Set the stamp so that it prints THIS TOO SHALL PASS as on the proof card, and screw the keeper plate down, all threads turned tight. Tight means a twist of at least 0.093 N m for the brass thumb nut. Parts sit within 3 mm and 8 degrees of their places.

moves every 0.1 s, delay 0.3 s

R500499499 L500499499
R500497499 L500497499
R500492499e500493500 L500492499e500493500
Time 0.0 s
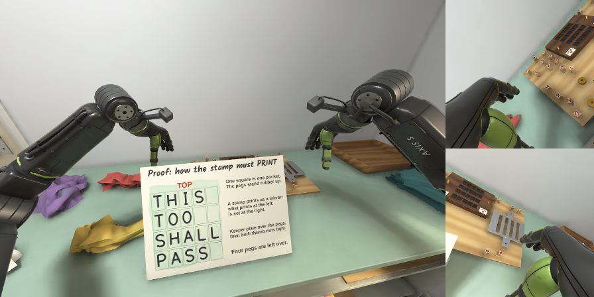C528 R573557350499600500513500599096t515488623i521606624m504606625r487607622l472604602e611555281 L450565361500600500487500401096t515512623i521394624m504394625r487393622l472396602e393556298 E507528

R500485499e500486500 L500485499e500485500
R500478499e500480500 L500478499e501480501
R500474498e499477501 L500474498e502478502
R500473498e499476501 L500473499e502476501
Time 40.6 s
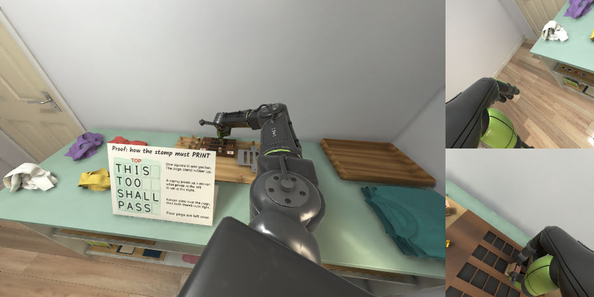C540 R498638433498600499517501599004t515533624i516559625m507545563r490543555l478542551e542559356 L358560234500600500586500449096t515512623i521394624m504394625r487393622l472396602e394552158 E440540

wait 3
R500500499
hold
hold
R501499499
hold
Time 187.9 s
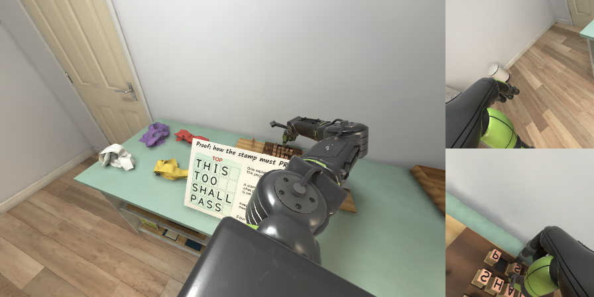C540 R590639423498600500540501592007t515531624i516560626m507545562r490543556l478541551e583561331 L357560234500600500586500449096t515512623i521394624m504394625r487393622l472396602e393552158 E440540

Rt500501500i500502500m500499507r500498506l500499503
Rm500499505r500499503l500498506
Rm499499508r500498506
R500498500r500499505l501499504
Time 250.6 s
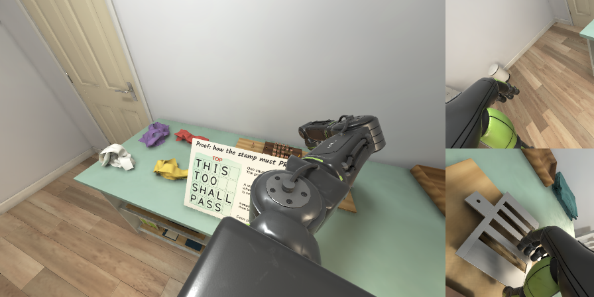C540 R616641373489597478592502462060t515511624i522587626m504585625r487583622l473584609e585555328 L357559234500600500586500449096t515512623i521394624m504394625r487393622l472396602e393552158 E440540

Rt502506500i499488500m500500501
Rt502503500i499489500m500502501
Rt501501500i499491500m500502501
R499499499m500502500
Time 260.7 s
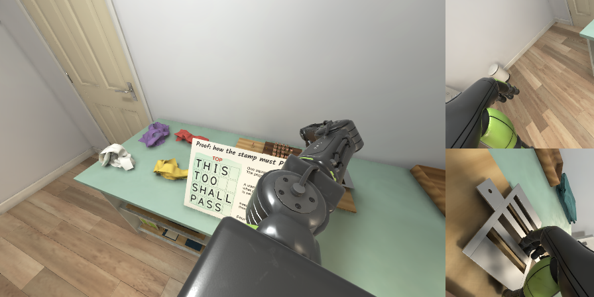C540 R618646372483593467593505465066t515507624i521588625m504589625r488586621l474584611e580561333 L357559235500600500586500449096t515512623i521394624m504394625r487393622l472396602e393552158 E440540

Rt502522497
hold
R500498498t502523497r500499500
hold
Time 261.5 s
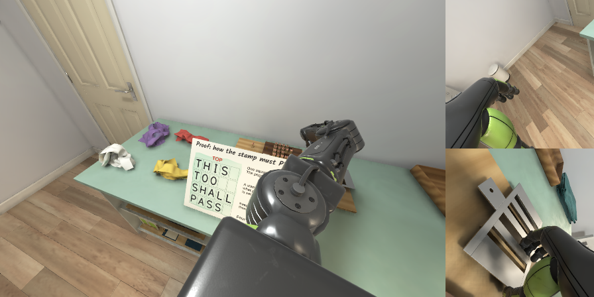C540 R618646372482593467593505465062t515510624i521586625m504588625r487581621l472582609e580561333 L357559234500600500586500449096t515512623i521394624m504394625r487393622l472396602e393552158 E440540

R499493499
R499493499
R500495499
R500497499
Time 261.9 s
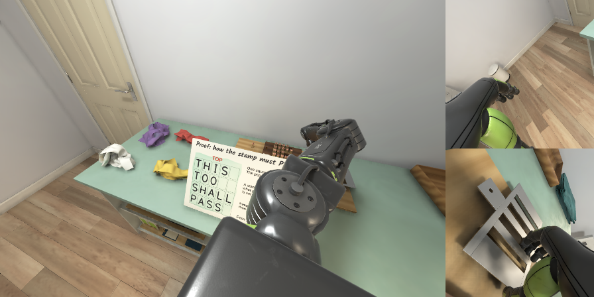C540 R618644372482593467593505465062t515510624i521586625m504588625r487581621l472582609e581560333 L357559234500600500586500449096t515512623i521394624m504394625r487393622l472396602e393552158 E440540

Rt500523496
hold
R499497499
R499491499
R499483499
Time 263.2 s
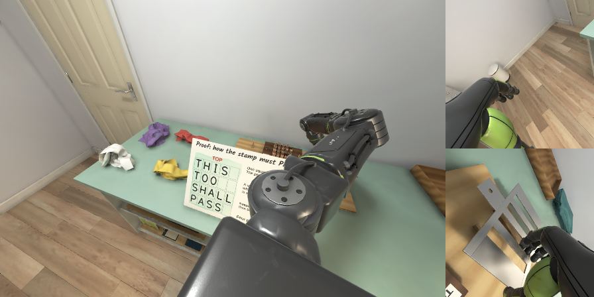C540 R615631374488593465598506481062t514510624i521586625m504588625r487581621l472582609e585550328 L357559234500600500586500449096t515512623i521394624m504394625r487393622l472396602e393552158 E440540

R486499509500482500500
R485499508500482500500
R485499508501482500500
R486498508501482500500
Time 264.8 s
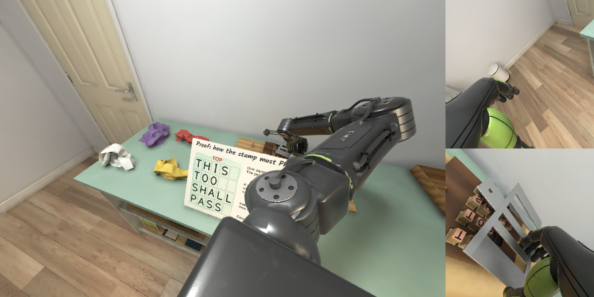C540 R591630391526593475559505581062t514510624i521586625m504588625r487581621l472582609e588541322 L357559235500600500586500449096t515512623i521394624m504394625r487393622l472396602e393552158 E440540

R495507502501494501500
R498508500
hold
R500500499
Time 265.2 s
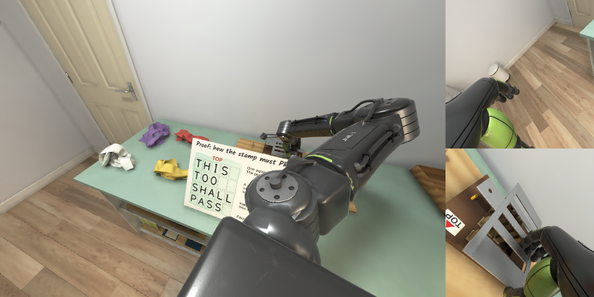C540 R587631394531593482539505592062t515510624i521586625m504588625r487581621l472582609e588542322 L357559235500600500586500449096t515512623i521394624m504394625r487393622l472396602e393552158 E440540

hold
hold
hold
hold
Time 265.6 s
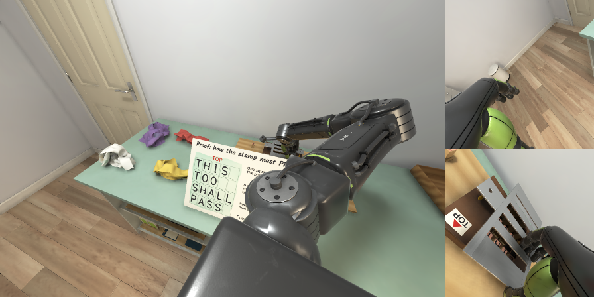C540 R586634394531594483538504592062t515510624i521586625m504588625r487581621l472582609e588542323 L357559235500600500586500449096t515512623i521394624m504394625r487393622l472396602e393552158 E440540

hold
R500500499501501501500
R500502499
R500503499
R500503499501500500500
R500503499
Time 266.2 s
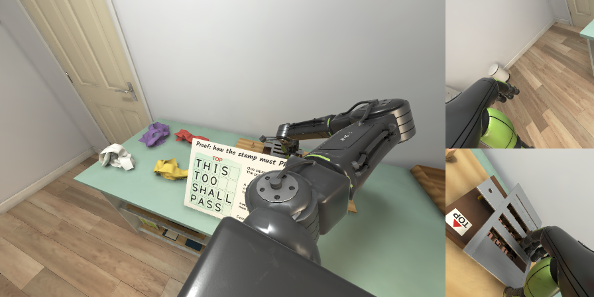C540 R586635394530594483539504592062t515510624i521586625m504588625r487581621l472582609e588543323 L357559235500600500586500449096t515512623i521394624m504394625r487393622l472396602e393552158 E440540

R500503499
R500503499
R499502499
hold
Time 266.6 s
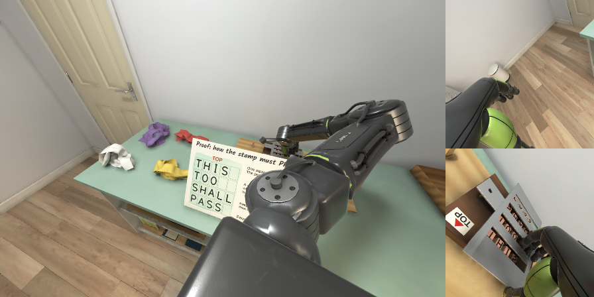C540 R586637394530594483539504592062t515510624i521586625m504588625r487581621l472582609e588543323 L357559235500600500586500449096t515512623i521394624m504394625r487393622l472396602e393552158 E440540

R500498499
hold
hold
hold
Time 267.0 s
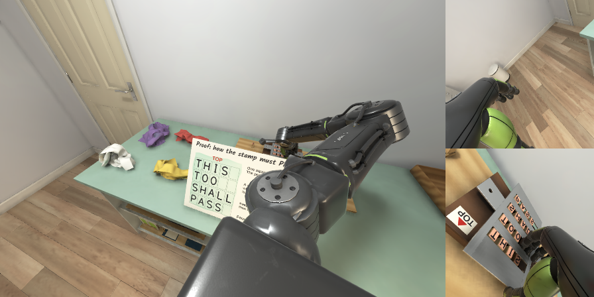C540 R586638394530594483539504592062t515510624i521586625m504588625r487581621l472582609e587544324 L357559235500600500586500449096t515512623i521394624m504394625r487393622l472396602e393552158 E440540

hold
R501498499
hold
hold
hold
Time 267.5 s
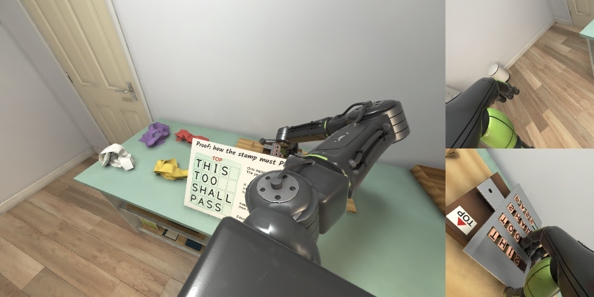C540 R586638394530594483539504592062t515510624i521586625m504588625r487581621l472582609e587544324 L357559235500600500586500449096t515512623i521394624m504394625r487393622l472396602e393552158 E440540

hold
R500500499501499500500
R499502499
R499502499
R500501499
R500501499
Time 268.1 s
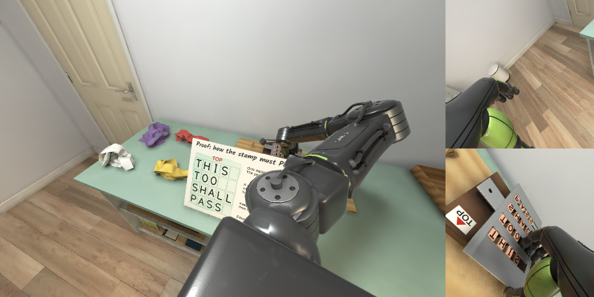C540 R586638394530594484538504592062t515510624i521586625m504588625r487581621l472582609e587544324 L357559235500600500586500449096t515512623i521394624m504394625r487393622l472396602e393552158 E440540

R500501499m501491499r500499500
R500501499
R499501499
hold
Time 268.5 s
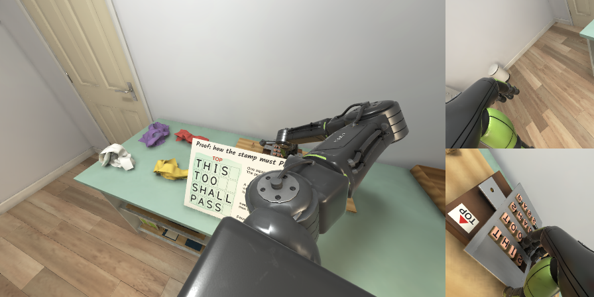C540 R586640394530594484538503592062t515510624i521586625m504588625r487582621l472582609e587544325 L357559235500600500586500449096t515512623i521394624m504394625r487393622l472396602e393552158 E440540

hold
R500498499
hold
hold
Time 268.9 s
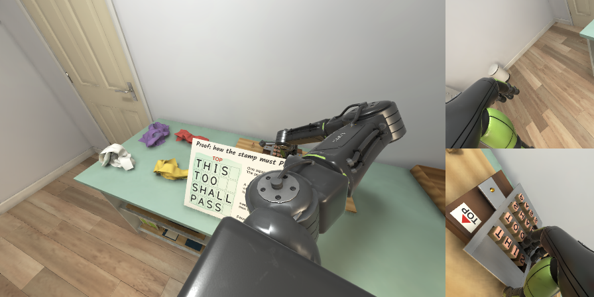C540 R586641394530594484538503592062t515510624i521586625m504588625r487581621l472582609e587545325 L357559235500600500586500449096t515512623i521394624m504394625r487393622l472396602e393552158 E440540

R500499499
R500500499
R500500499
R500498499
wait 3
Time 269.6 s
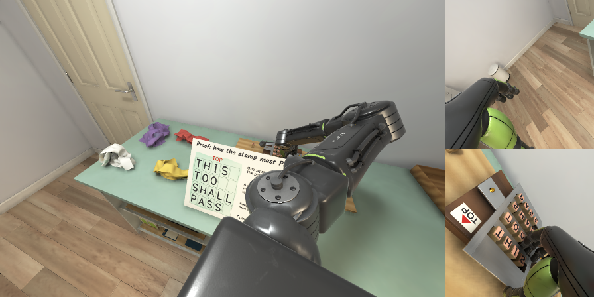C540 R586641394530594484538503592062t515510624i521586625m504588625r487581621l472582609e587545325 L357560235500600500586500449096t515512623i521394624m504394625r487393622l472396602e393552158 E440540

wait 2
R500499499t500515499i500492500m500494500
Rt500504500i500498500m500499500
Rt500499500i500502500m500502500r500502500l500502500
Rt500497500i500504500m500504500r500504500l500504500
Rt500496500i500504500m500504500r500505500
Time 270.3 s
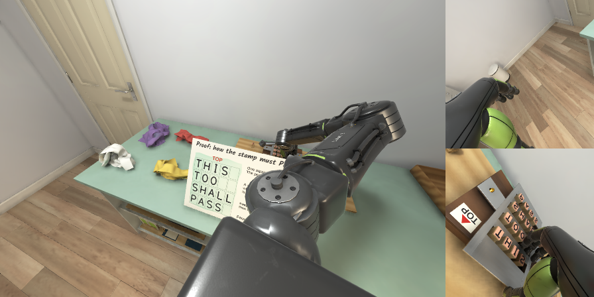C540 R586641394530594484538503592062t515509624i521586625m504588625r487581621l472582609e587545325 L357559235500600500586500449096t515512623i521394624m504394625r487393622l472396602e393552158 E440540

R500498499l500503500
Ri500502500m500498500r500502500
Rt500497500i499500500r500505500l500505499
Rt500498500i500499500r500504500
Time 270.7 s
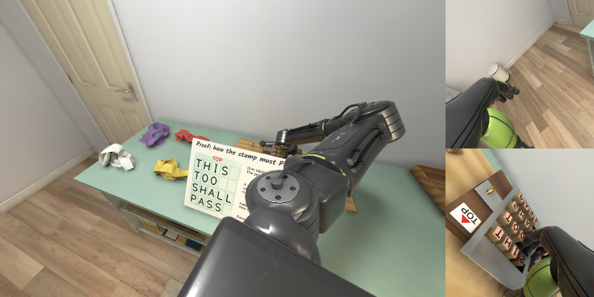C540 R586641394530594484538503592069t515506624i521589625m504591625r487584621l472586609e587545325 L358559235500600500586500449096t515512623i521394624m504394625r487393622l472396602e393552158 E440540

Rt500499500
R500498499
R500496499t500501500i500499500
R500493499
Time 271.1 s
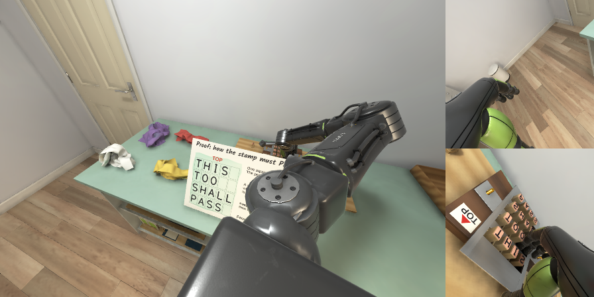C540 R586641394530594484538503592072t515503624i521590625m504590625r487589621l472591608e587545325 L357559235500600500586500449096t515512623i521394624m504394625r487393622l472396602e393552158 E440540

R500489499
R500484499
R500479499
R500476499
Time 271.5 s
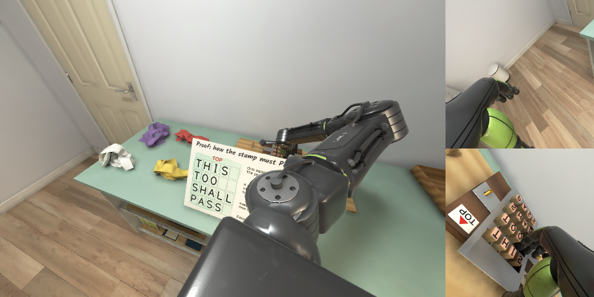C540 R586639394530594484538503592071t515504624i521589625m504590625r487589621l472591608e587544325 L357559235500600500586500449096t515512623i521394624m504394625r487393622l472396602e393552158 E440540

R500478499
R499484499
R500492499
R500497499
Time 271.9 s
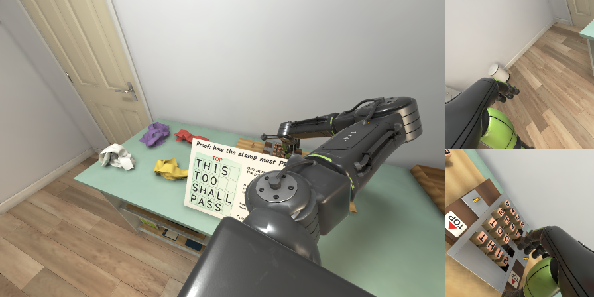C540 R586630394530594485538503592070t515504624i521589625m504590625r487589621l472591608e589541321 L357559235500600500586500449096t515512623i521394624m504394625r487393622l472396602e393552158 E440540

hold
hold
Rl501497501
Rt500498501i500503501m500501501r501497500
Rt500492501i501509501m501506501r500482495l501489502
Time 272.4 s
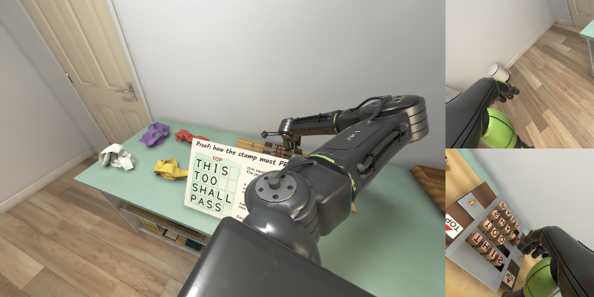C540 R586628394530594484538503593070t515504624i521589625m504590625r487589621l472591608e589539320 L358559235500600500586500449096t515512623i521394624m504394625r487393622l472396602e393552158 E440540

Rt500487499i502510500m502512500r501458477l505464495
Rt500487498i502509499m502514499r502456453l507450472
Ri502508498m501511499r504474455l504463455
Rr502492473l502488460
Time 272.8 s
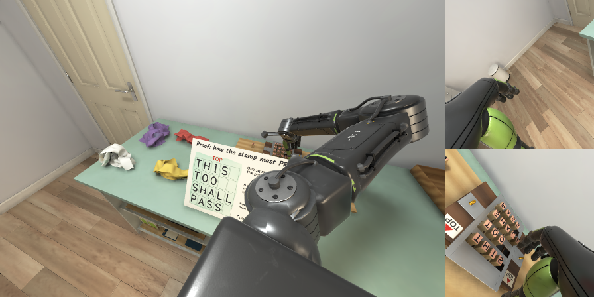C540 R586628394530594484538503592085t515496625i522598626m505596626r486567614l474575610e589539320 L357559235500600500586500449096t515512623i521394624m504394625r487393622l472396602e393552158 E440540

Rl500501481
Rr500499495l501501493
R500496499t500508501i500488501m500491500l501500496
R500487499t500512501i500484501m500488500
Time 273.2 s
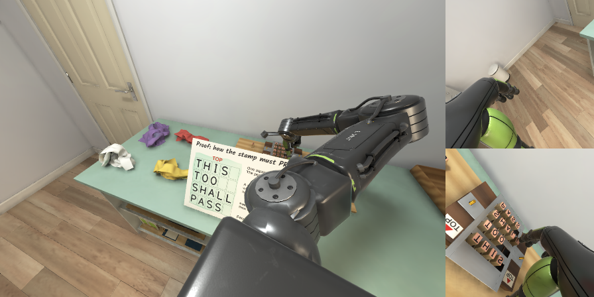C540 R586628394530594484538503592096t515488623i524605624m506606625r490540571l478538565e589539320 L358559235500600500586500449096t515512623i521394624m504394625r487393622l472396602e393552158 E440540

R499482500500498500500t500514501i500486501m500488500
R498488503500492501500t500513500i500488500m500488500
R496495506501486502500t500513500i500488500m500488500
R494498508501483503500t500513500i500489500m500488500e505502492
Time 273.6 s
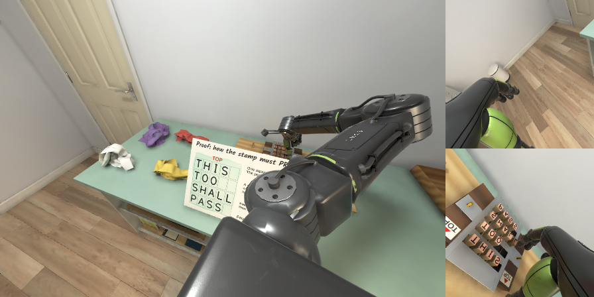C540 R586624394530594485537503593082t515497624i524592625m506597625r490540567l479539560e589538319 L357559235500600500586500449096t515512623i521394624m504394625r487393622l472396602e393552158 E440540

R492499508501481504500t500512500i500489500m500488500
R490499506501481504500t500510500i500495500m500488500
R488499504500481504500t500502500i500496500m500495500
R487499502500481504500t500502500m500496500
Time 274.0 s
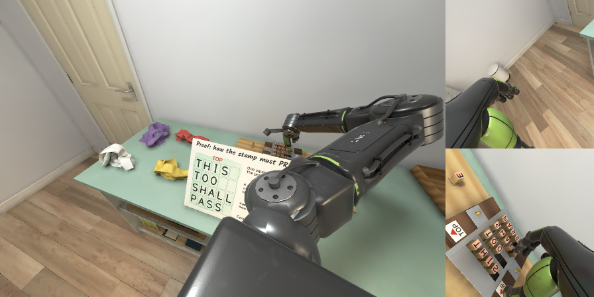C540 R584623398529595492516503599052t515513624i524578625m506582625r490540566l479539560e591538316 L357559235500600500586500449096t515512623i521394624m504394625r487393622l472396602e393552158 E440540

R486499501500481504500i500498500m500499500
R484499499500482504500t501508499i500496499m500496499r500501498l500500499
R482499498499482504500t500501500i500499500m500499500r500501500l500501500e498495501
R481499497499481504500t500501500i500501500e500500500
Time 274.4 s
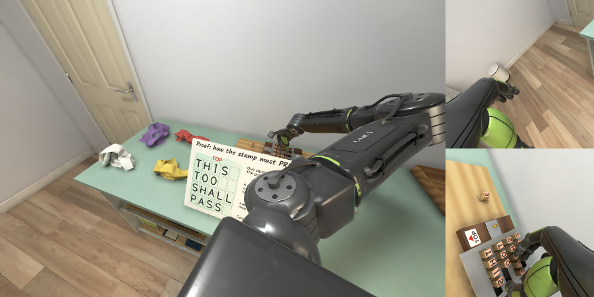C540 R578623400525597501487502599039t515519624i524573626m506574625r490540566l479539560e591536314 L357559235500600500586500449096t515512623i521394624m504394625r487393622l472396602e393552158 E440540

R480499496499482504500r500500501e505509495
R480499494499482503500t500499500
R478499493498482503500l500499500
R476499492498482504500
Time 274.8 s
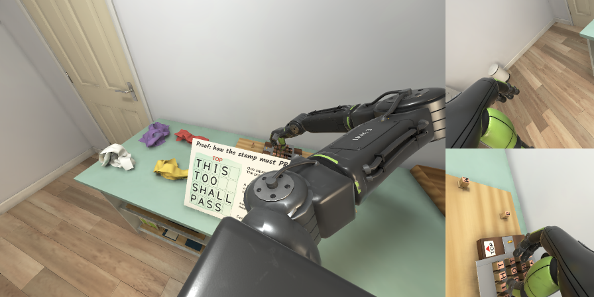C540 R570623400518598506460501591035t515522624i524572625m506572625r490541566l479540560e591534315 L358560235500600500586500449096t515512623i521394624m504394625r487393622l472396602e393552158 E440540

R475499490498482503500
R474499489498483503500
R473499489497484503500
R472499488497484502500
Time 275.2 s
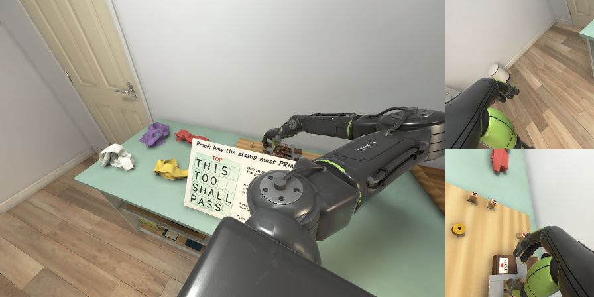C540 R560623397511599508436500577036t515521624i524572625m506572625r490540566l478539560e594543312 L357559235500600500586500449096t515512623i521394624m504394625r487393622l472396602e393552158 E440540

R472499487498484502500
R471500486498484503500
R471501485497484502500
R470502484497485502500
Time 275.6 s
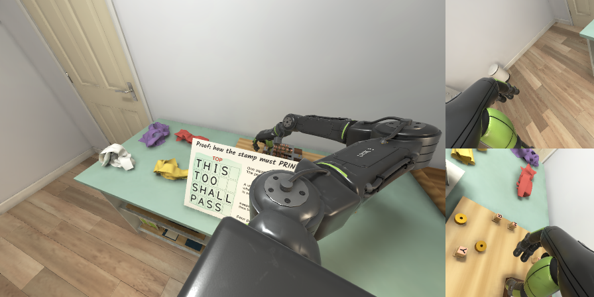C540 R546623392505600507417500556036t515521624i524572625m506572625r490540566l478539560e595550313 L358559235500600500586500449096t515512623i521394624m504394625r487393622l472396602e393552158 E440540

R470504484497486502500
R470507484497486501500
R470510483497486501500
R471513483498487501500
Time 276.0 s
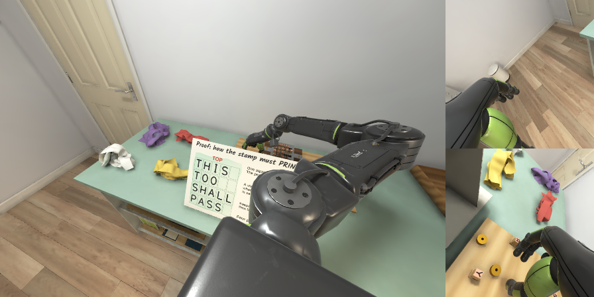C540 R534624386501600504407499538036t515521624i524572625m506572625r490540566l478539560e593553315 L358559235500600500586500449096t515512623i521394624m504394625r487393622l472396602e393552158 E440540

R475515485498489501500
R483517489498492501500
R490518493499495501500
R496516496
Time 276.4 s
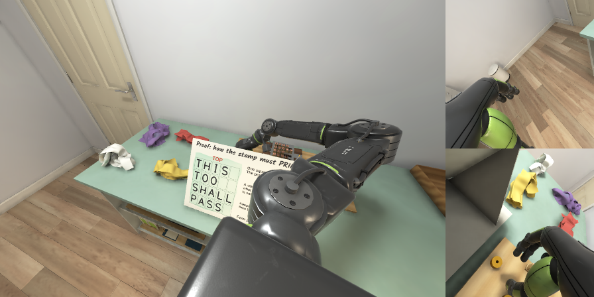C540 R522629379499600500402499518036t515521624i524572625m506572625r490540566l478539560e590555321 L358559235500600500586500449096t515512623i521394624m504394625r487393622l472396602e393552158 E440540

R499511498
R500505499
hold
hold
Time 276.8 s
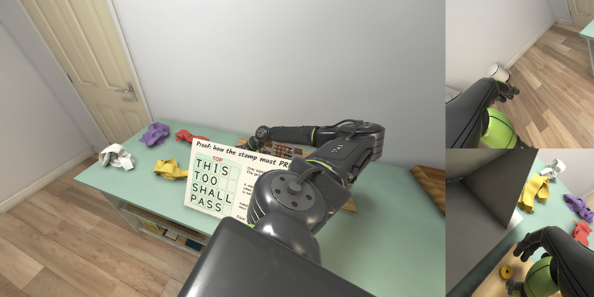C540 R518637376499600499401499512036t515521624i524573625m506572625r490540566l478539560e587558326 L358560235500600500586500449096t515512623i521394624m504394625r487393622l472396602e393552158 E440540

R500502499
R500507499
R500510499500500499500
R500512499
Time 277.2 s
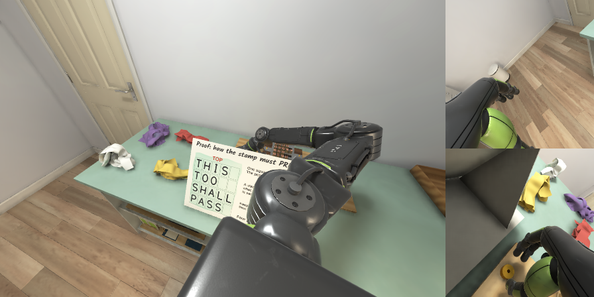C540 R517639377498600499401499512036t515521624i524573625m506572625r490540566l478539560e586558327 L358559235500600500586500449096t515512623i521394624m504394625r487393622l472396602e393552158 E440540

R500510499
R500507498
hold
hold
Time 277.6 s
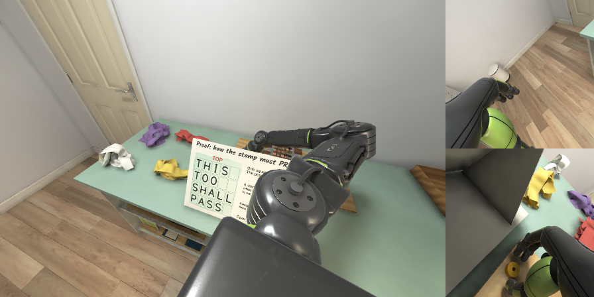C540 R517644377499600499401500512036t515521624i524573625m506572625r490540566l478539560e585559328 L358559235500600500586500449096t515512623i521394624m504394625r487393622l472396602e393552158 E440540

R501499499
hold
Rt500505500i500495500m500495500
hold
Ri500495500m500495500
Rt500504500i500495500m500495500
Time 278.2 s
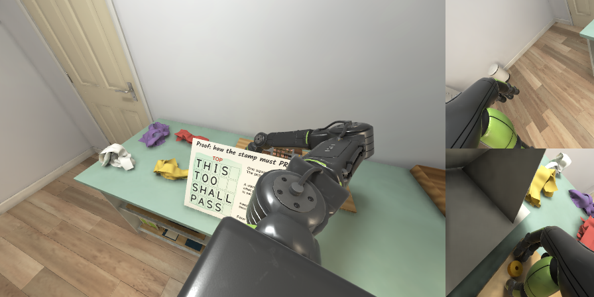C540 R517645377499600499401499512036t515521624i524573625m506572625r490540566l478539560e585560329 L358559235500600500586500449096t515512623i521394624m504394625r487393622l472396602e393552158 E440540

Rt500504500i500495500m500495500
Rt500504500i500495500m500495500
Rt500504500i500495500m500495500
Rt499500500i500499500m500499500
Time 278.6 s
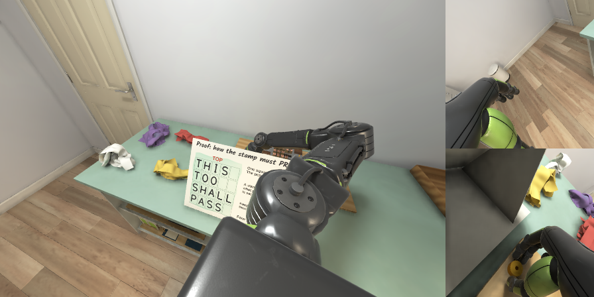C540 R517645377499600499401499512025t515526624i524566625m506566625r490540566l478539560e585560329 L358559235500600500586500449096t515512623i521394624m504394625r487393622l472396602e393552158 E440540

Rt500505499i499498499m500498499r500500499l501500499
Rt501510497i499497498m500497498r500500497l501500497
R500497499t501512496i499495498m500495497
R500490499t501511497r500500497l501500497
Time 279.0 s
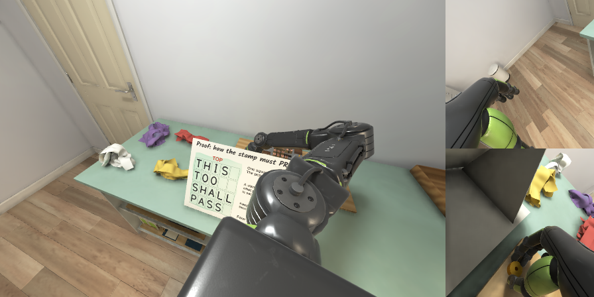C540 R517645377499600499401499512019t515528625i524563626m506562626r490540566l478539560e585560329 L358560235500600500586500449096t515512623i521394624m504394625r487393622l472396602e393552158 E440540

R501481499500501500500i499494499m500494498r500500497l501500497
R504474503500504500500r500500497
R508471507500507499500r500500497l500500498
R515475513500512497500i499494498r500500497l500500498
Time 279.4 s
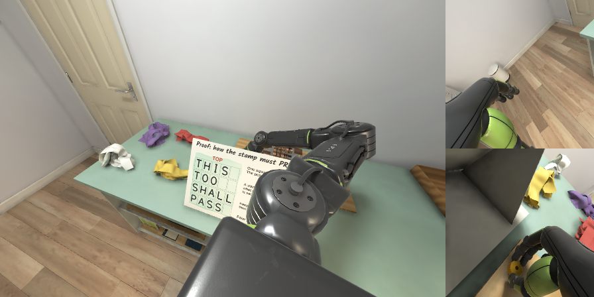C540 R518641377499600499401499513017t515530624i524563625m506562625r490540562l479539556e586558327 L358559235500600500586500449096t515512623i521394624m504394625r487393622l472396602e393552158 E440540

R520481517499516494500
R522488520497518491500
R521493521495518489500t501511497m500495498r500501498l500501499
R521497522495519488500
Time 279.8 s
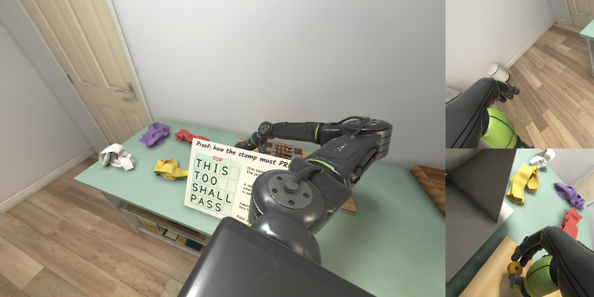C540 R523632381502600498404503526017t515530624i524562625m506561625r490540559l479539553e588555325 L358559235500600500586500449096t515512623i521394624m504394625r487393622l472396602e393552158 E440540

R522498522495519489500
R524498522495519492500r499501499l500501499e491500511
R525498523497519495500
R527499522500520499500
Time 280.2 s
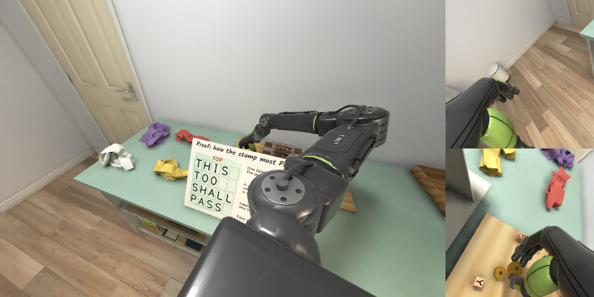C540 R534630392518597486419523554017t515530624i524562625m506561625r491541557l479540552e584548330 L358560235500600500586500449096t515512623i521394624m504394625r487393622l472396602e393552158 E440540

R528499521503520502500t500511497r500502499l500501499
R527498520507520504500
R525497519509519506500
R525497518511518506500
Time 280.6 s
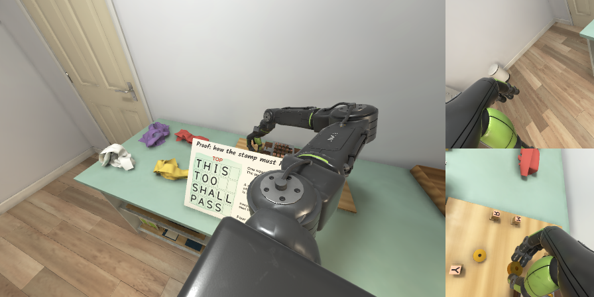C540 R544630401516596478437527573017t515530624i524562625m506561625r490541557l478541551e582549332 L358560235500600500586500449096t515512623i521394624m504394625r487393622l472396602e393552158 E440540

R525498518512518505500
R524499518511518504500
R523499517509517502500
R519502514506514501500
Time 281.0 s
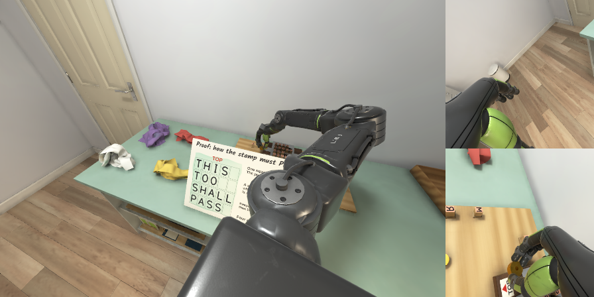C540 R555630410502599489459511591017t515530624i524562625m506561625r490543556l478542551e584549329 L357560235500600500586500449096t515512623i521394624m504394625r487393622l472396602e393552158 E440540

R513506511503511501500
R507508506501506500500
R502509501
R500505499
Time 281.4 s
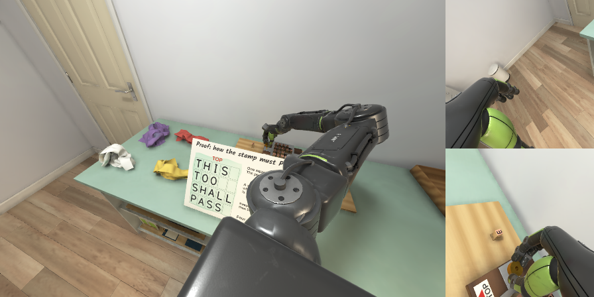C540 R565631419497600500484500599017t515530624i524562625m506561625r490543556l478542551e584548330 L357560235500600500586500449096t515512623i521394624m504394625r487393622l472396602e393552158 E440540

hold
hold
hold
R499499500499500500500
